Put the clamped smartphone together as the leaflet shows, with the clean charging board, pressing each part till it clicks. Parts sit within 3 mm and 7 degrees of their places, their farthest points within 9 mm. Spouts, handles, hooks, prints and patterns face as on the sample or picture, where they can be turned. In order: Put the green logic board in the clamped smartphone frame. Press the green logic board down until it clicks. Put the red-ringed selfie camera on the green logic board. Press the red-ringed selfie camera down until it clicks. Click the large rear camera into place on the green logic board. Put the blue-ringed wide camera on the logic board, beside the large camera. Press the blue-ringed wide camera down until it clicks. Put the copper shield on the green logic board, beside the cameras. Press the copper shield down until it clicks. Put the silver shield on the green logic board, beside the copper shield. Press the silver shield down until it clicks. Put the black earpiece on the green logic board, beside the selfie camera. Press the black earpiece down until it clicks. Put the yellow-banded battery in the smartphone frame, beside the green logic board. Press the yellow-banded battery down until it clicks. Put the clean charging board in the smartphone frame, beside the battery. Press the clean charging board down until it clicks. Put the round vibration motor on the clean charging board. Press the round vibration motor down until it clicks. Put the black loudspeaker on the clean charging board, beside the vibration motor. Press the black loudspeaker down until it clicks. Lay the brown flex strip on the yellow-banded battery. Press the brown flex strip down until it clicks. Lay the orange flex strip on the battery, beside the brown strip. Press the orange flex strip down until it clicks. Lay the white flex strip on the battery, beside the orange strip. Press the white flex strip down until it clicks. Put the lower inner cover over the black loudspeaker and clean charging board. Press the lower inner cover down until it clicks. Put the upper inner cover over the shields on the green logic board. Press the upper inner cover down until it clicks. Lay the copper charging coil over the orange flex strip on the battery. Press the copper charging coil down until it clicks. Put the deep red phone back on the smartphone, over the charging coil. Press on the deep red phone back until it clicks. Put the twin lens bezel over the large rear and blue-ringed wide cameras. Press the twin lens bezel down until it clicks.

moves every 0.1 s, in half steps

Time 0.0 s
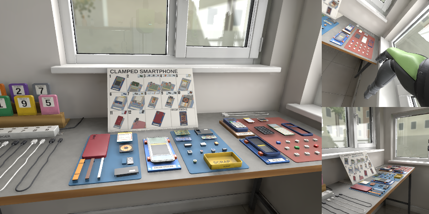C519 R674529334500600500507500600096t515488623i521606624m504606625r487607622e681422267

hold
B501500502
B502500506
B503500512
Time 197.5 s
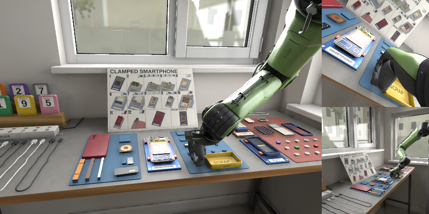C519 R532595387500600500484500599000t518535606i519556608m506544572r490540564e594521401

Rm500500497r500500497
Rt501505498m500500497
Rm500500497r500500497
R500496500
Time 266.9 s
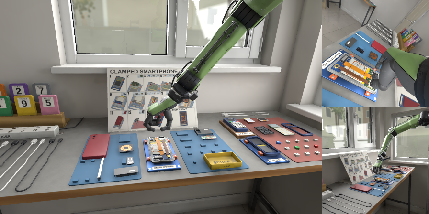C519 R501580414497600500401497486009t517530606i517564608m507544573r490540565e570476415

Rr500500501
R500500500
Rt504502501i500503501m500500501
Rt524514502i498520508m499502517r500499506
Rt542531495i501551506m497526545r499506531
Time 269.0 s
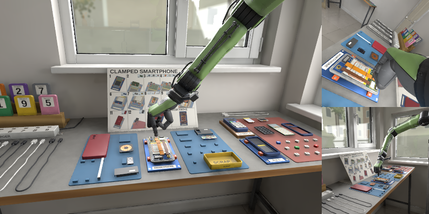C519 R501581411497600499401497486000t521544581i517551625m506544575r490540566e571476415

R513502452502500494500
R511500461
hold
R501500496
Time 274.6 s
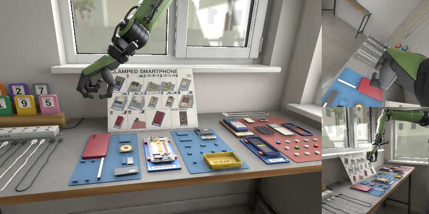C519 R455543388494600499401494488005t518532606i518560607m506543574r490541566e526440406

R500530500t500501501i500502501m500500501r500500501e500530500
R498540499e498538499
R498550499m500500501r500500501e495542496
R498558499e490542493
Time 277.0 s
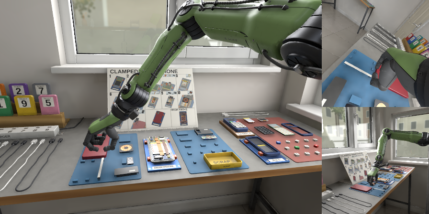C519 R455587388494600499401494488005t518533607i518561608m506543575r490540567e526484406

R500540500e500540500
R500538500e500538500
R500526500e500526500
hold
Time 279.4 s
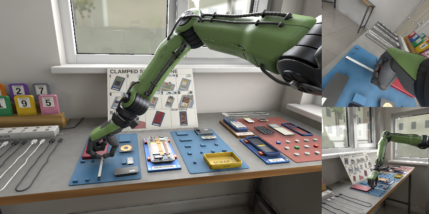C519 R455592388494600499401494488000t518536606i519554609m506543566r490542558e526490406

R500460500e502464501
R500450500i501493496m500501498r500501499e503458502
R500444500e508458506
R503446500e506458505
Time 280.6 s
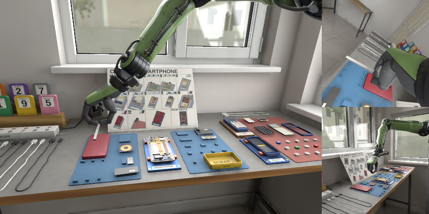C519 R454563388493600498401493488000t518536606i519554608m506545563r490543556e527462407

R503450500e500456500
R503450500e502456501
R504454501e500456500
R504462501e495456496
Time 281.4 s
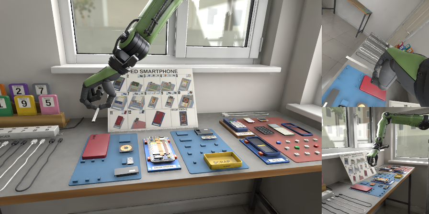C519 R455550388494600499401494488000t518536606i519554608m506545563r490543556e526447406

hold
R500498500
R502500501
R514510508
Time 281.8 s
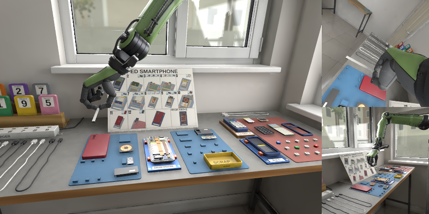C519 R455550388494600499401494488000t518536606i519554608m506545563r490543556e526448406

R530524517
R547540527502502501500
R558552536
R564558538
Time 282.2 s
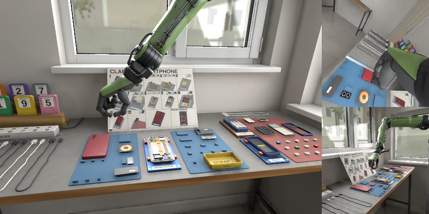C519 R464558394494600500401494489000t518536606i519554608m506545563r490543556e536456412

R563560539
R564558538
R564558538500502500500
R564560538
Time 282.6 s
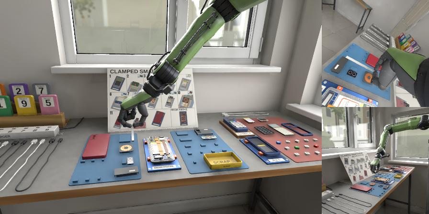C519 R480573403493600499401493490000t518536606i519554608m506545563r490543556e553470416

R563558539
R560554537
R555548533501502498500
R544536525
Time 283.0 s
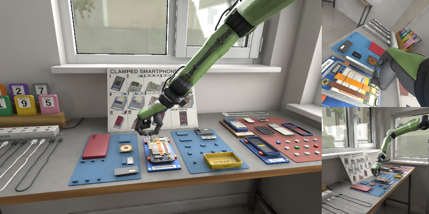C519 R492584411494600500401494491000t518536606i519554608m506545563r490543556e565482416

R531526518
R516514509
R505504504
hold
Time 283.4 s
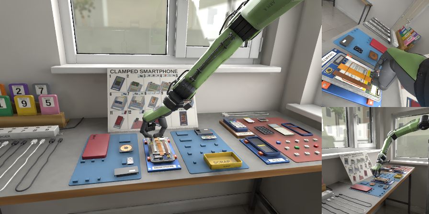C519 R495587413494600500401494491000t518536606i519554608m506545563r490543556e569485415

hold
hold
R501508498e500508500
R500520500e500520500
R498526499e500526500
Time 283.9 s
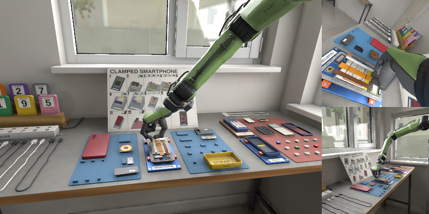C519 R496589413494600500401494491000t518536606i519554608m506545563r490543556e569486415

R497520500e499520502
hold
Rt502506498
hold
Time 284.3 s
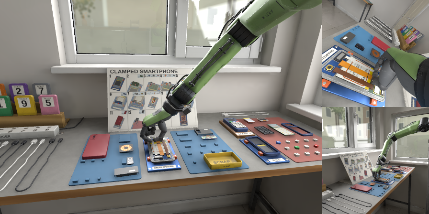C519 R495591413494600500401494491000t518536606i519554608m506545563r490543556e568489415

hold
R502500501500502500500
R502502501500504500500
hold
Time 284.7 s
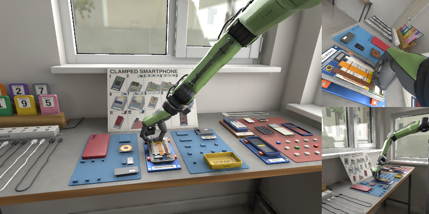C519 R495591413494600500400494492000t518536606i519554608m506545563r490543556e568489415

R501500498500502500500
hold
hold
Rt502505498i501495497
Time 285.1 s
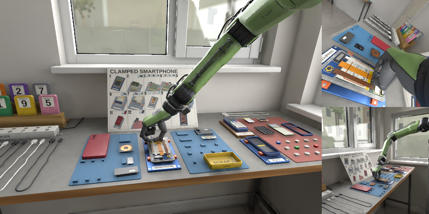C519 R495591413495600500400495493000t518536607i519554608m506545563r490543556e568488415

Rt500502499i500498499
Rt500499500i500501500
Rt500497500i500502500
Rt500496500i500504500
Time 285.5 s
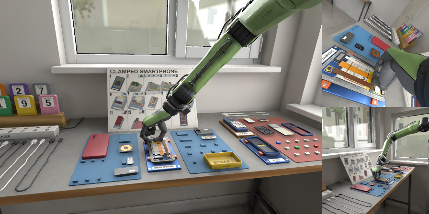C519 R495591413495600500400495493000t518536606i519555608m506545563r490543556e568488415

R500500500t500495501i499504500
Rt500495501
R502500501t500495501
Rt500495502i500501500
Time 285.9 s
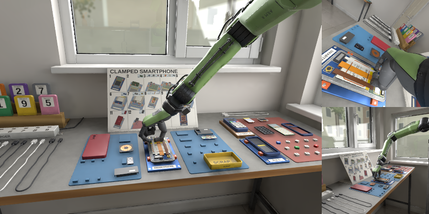C519 R495591413495600500400495493004t518533605i518558609m506545563r490543556e568489415

Rt500495502
hold
Rt500495502
hold
R503500500t500494503
R503490500e503492500
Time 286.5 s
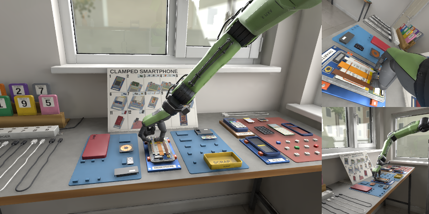C519 R495591413495600500400495493006t518531606i518559609m506545563r490543556e568488415

R503474500e504476498
R503458500t500500501i500502500m500499502r500499502e500460500
R501454498t500505499m500499505r500499505e500456500
R501460498t500506498i500501499m500498507r500499505e503462500
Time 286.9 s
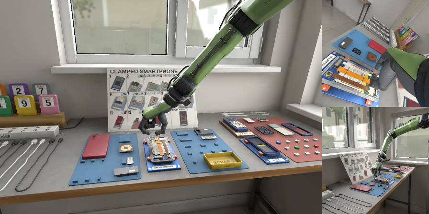C519 R495582413495600500400495493007t518530608i518561608m506544567r490542559e569481415

R500476500m500499507r500499505e501478498
Rm500500506r500499505
Rr500498504
Rr500499503
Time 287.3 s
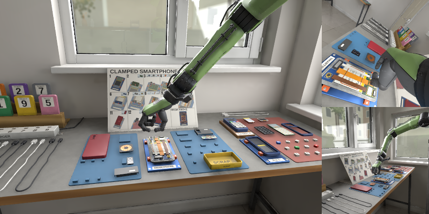C519 R495580413494600500400494493004t518533606i518561608m506543573r490541564e569478415

hold
R501500498
Rt503502501i499503503m500500502
Rt523513502i498521510m499500514r500499507
Rt541529495i499551508m498529546r498508533
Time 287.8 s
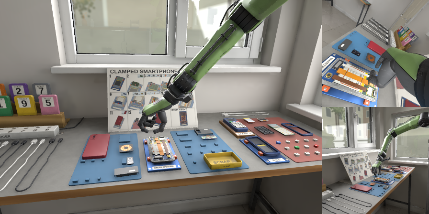C519 R495581413494600500400494493004t533540609i517575616m506543584r490539571e569478415

Rt542544482i505565494m497581543r495549553
Rt521551470i508557479m499601513r492593530
Rt498544470i509531480m500574485r494593495
Rt487527481r498555476
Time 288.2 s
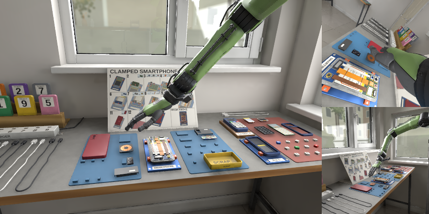C519 R495581413494600500400494493031t564598577i525641599m504645610r482635607e569478415

Rt493510492i501500501m501506495
Rt497494504i494478519m500479512r501496504
Rt496479512i491444530m499432515r502456522
Rt485465513i492419522m501405481r505411505
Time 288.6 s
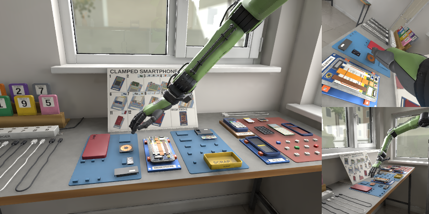C519 R495581413494600500400494493000t554589584i518603624m503597625r484613618e569478415

Rt473457503i497435507m503426454r507412464
Rt472465497m503467456r506447449
Rt481477495i501490498
Rt491489498i500497499m500499494
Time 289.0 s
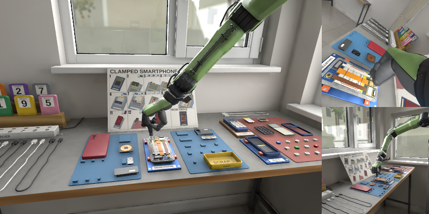C519 R495581413494600500400494493000t527548585i517551626m506543577r490539570e569478415

Rt494496497m500500497r500500495
R503500490500500497500t498499498r500501496
R508500469499500494500t499499498i500499500
R512500454500500493500t499499498
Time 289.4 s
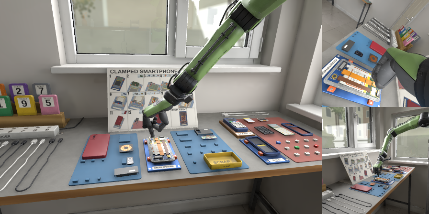C519 R497581409497600500400497493000t523544583i517548625m506543574r490540566e568477415

R514498451500500493500t499500498
R510498463t498500498
R506498482500500497500
hold
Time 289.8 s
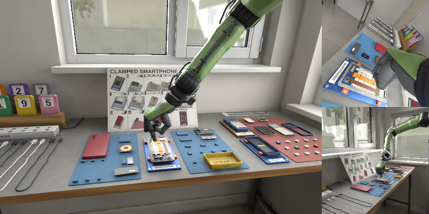C519 R499580402500600500400500493000t521544580i517548625m506543574r490540566e568476416

hold
hold
R500504500
R498516499e497516500
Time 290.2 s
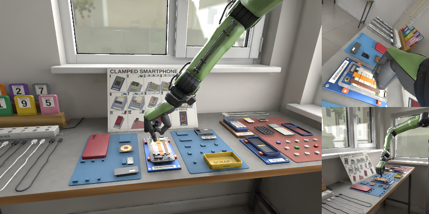C519 R499581402500600500400500493000t521544580i517548625m506543574r490540566e568476416

R498530499e497528500
R498534499e497532500
R500524500e500524500
Re500510500
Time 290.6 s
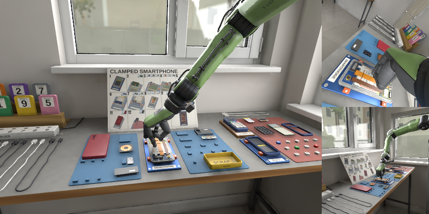C519 R498586402500600500400500493000t521544580i517546624m506543574r490540566e567482416

hold
hold
hold
R503500500
R503490500e503488500
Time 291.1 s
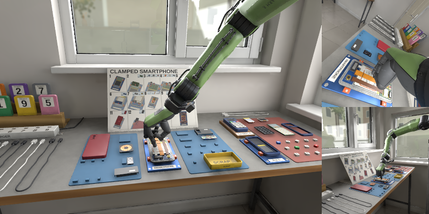C519 R498586402500600500400500493000t521544580i517547624m506543574r490540566e567482416

R502478501i500502501e500476500
R502470501i500501500e500470500
R501478498e500478500
R501492498i499500500
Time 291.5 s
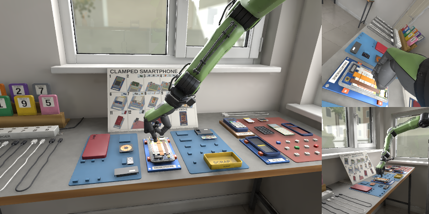C519 R499581402500600500400500493000t521544580i518546624m506543574r490540566e567477416

Ri500502501
hold
Ri500501500
hold
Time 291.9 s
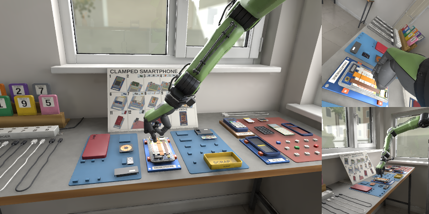C519 R499582402500600500400500493000t521544580i518546624m506543574r490540566e567477416

Rt500501502i499503501
Rt499498518i497519505
Rt497481538i497540504
Rt495458540i498549499
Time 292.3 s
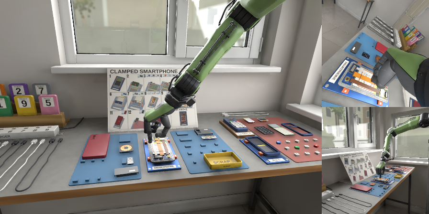C519 R499582402500600500400500493008t519535610i515573629m506543574r490540566e567477416

Rt496449523i500541496
hold
Rt499482498
hold
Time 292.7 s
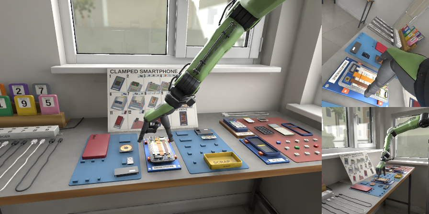C519 R499582402500600500400500493069t515489624i515603625m506543574r490540566e567477416

Rt500497499
hold
R495494494500498500500t500508501i500495501
R485484479500496500500t500509501
